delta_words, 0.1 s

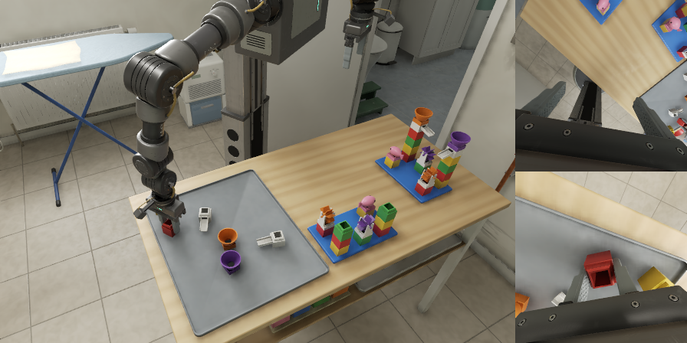R -270 924 744, 0 100 0, -87 0 49, 37. L 315 542 1139, 0 100 0, -53 0 -85, 110. Base. Camera 953, 0 68 74, 100 -1 0

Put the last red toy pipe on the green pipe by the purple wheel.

R right 4 up 14 away 1 close 9 L right 0 B500500500
